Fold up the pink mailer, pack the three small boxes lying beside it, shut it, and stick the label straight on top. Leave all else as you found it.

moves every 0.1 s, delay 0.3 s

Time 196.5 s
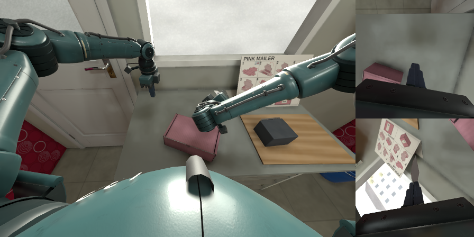C549 R545584350547529583446584501000e580523298 L467598372500600502520498598000e422524315 E507549

R474501500499484492500
R474502499499483491500
R474501499500483491500e499504501
R474501499500484491500e507513502
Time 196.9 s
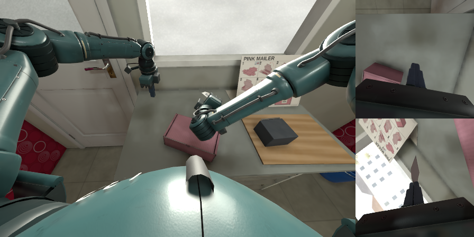C549 R533585350529525592459590488000e574520299 L467598372500600502520498598000e422524315 E507549

R474502499499484491500e510514501
R474502498499484491500e507510500
R475502498500485492500e505507500
R479501499500487494500e502503500
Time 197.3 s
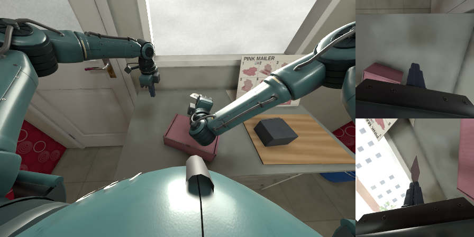C549 R522585350508523597476595479000e573522300 L467598372500600502520498598000e422524315 E507549

R485501500500491495500e503502501
R493501500500495497500e503503500
hold
hold
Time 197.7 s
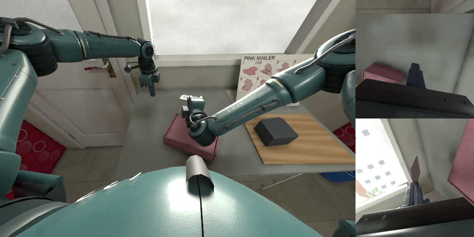C549 R512586349490524597492597475000e575524300 L467597372500600502520498598000e422524315 E507549

R500499500
B499500499
B491498493
B477494482
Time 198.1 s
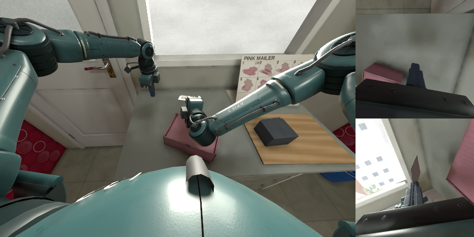C549 R511586349488524596494597475000e576525300 L467597372500600502520498598000e422524315 E507549

B462491471
B452489463
B449489460
B454490464
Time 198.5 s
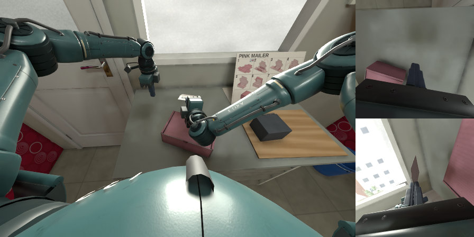C549 R511586349488524596494597475000e575525302 L468598372501600502519498598000e421524315 E507549

B464492472
B478495483
hold
hold
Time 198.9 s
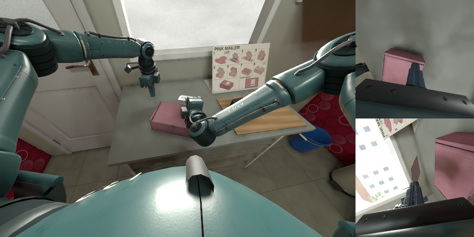C549 R510586349488524596494597475000e574525303 L467597372500600502520498598000e420524317 E507549

hold
hold
hold
hold
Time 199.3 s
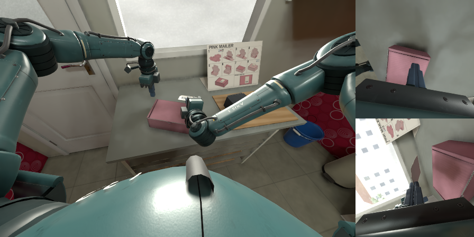C549 R511586349488524596494597475000e576525299 L467598372500600502520498598000e422524314 E507549

hold
R489506502
R478511503
R468516505
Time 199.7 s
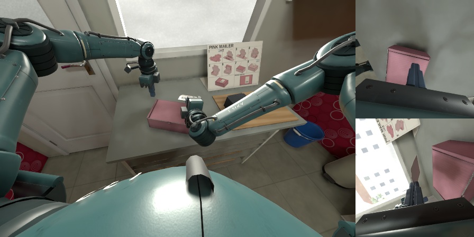C549 R511586349488524596494597475000e576525300 L467598372500600502520498598000e422524315 E507549

R464519506e465520507
R468517505e467517504
R477512503
R488506501
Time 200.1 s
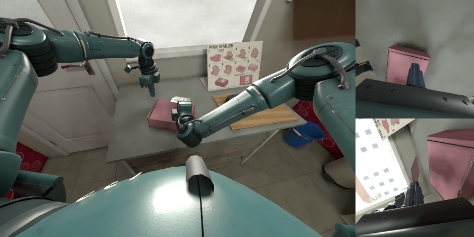C549 R500592351488524596494597475000e568531302 L467598372500600502520498598000e422524315 E507549

hold
R500500500
R501500500500501500500
hold
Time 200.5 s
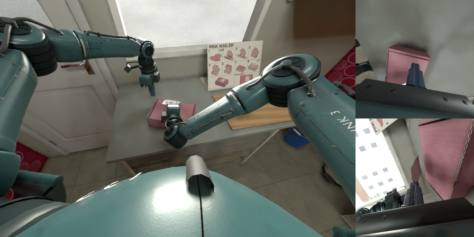C549 R491595352488524596494597475000e558536303 L467597372500600502520498598000e422524315 E507549

R500500500
hold
hold
hold
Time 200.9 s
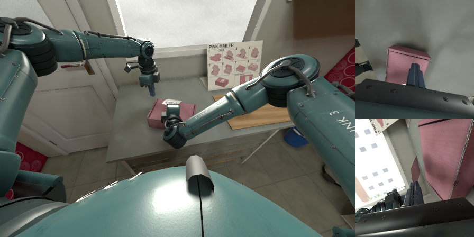C549 R492595352489524596494597475000e558536304 L467597372500600502520498598000e422524315 E507549

hold
R500500501
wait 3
R501510505500499500500 L513503496
R502520508500498500500 L527506492
R502526504e504524499 L539509488500501500500e522501506
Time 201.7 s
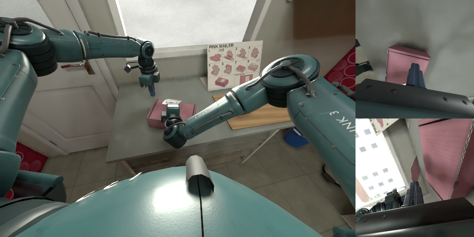C549 R492595353489524596494597475000e557536304 L467597372500600502520498598000e422524315 E507549

R500527497e504530498 L545511487e529502507
R498525493e503530497 L542515487e528506506
R498522492e503527496 L533519490e524510505
R499513495e503516497 L520521494500501500500e516512503
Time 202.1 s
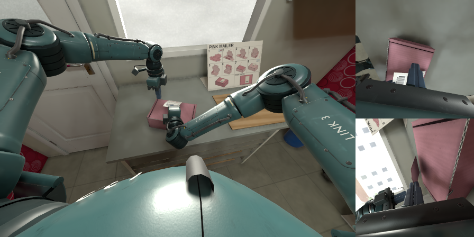C549 R492603355488524596494597475000e558543303 L478600369501600502520498598000e428524316 E507549

L510524497e510512502
L503523500
L501520500
L500511500
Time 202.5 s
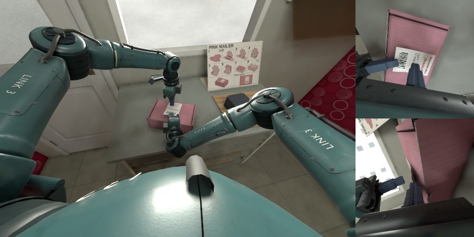C549 R491612352487524596494597475000e559554302 L493608364500600502521498598000e438529318 E507549

hold
hold
L499504500
R499498500501499500500 L500503501
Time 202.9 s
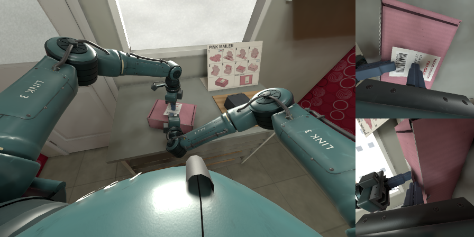C549 R492612352487525596494596474000e559554302 L494615365500600502521498598000e440532319 E507549

L501503509
L503503517
L504503523
R499500497500500500510 L505501522
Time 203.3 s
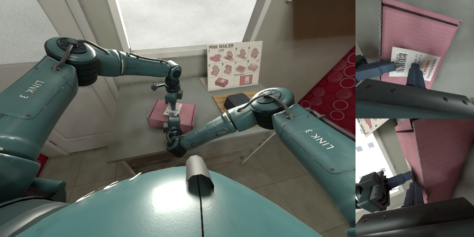C549 R492612352487525596494596474000e559554302 L494614365500600502521498598000e440532319 E507549

R500500498 L503493514
R501500499 L500485502501500500512
L496483487e483480499
R501501498 L493488474e474477498
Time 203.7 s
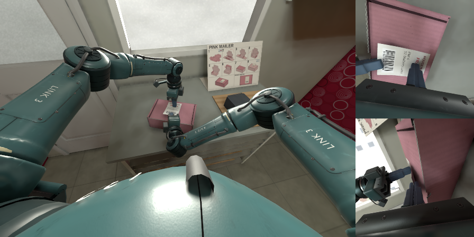C549 R491612352487524596494597475002e559554302 L495615372500600501521499598000e447537319 E507549

R502500488 L492493467e471479496
R502498477 L493497465e475484496
R503496470 L493502470e481488496
R504495467 L495507477
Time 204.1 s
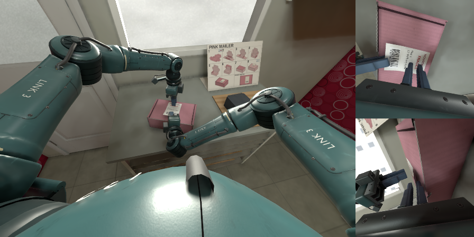C549 R491611352487524596494597475010e560554302 L494609368500600502521498598012e441530319 E507549

R504493464 L497512487
R504492463e498502500 L499515494
R504493469 L500515499
R503495478 L500513500
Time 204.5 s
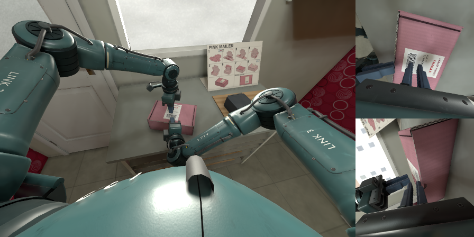C549 R493610339487525596494596474010e561554302 L491610355501600503521497598012e433525317 E507549

R501497489 L500508500
R500499497
hold
hold
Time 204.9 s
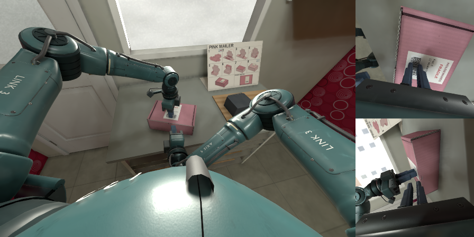C549 R494607326487525596494596474010e560555302 L491615353500600502521498598012e433528318 E507549

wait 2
R505497500500500500540 L500493500499500500538
R509494499 L498481500
R511493498 L488470503e487483495
R511493497 L476468505e479480492
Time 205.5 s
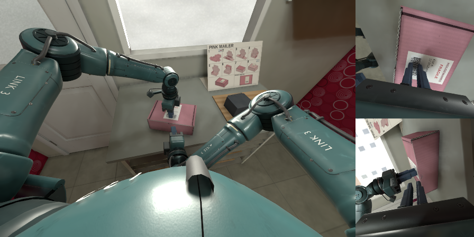C549 R494606325487525596494597475010e560556302 L491615353501600503521497598012e433528318 E507549

R511493497 L466474507e473484490
R511493498 L460482509
R511493498 L458485509
R510494498 L460486509
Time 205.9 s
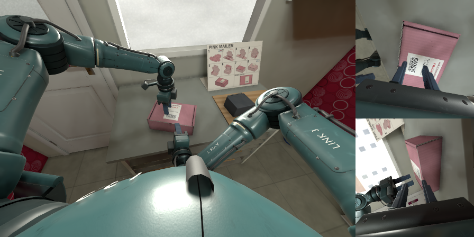C549 R499604324487525596494596474040e564553302 L486604354501600502521498598044e427522316 E507549

R506496499 L468489507
L477493505
R500500500 L488496503
hold
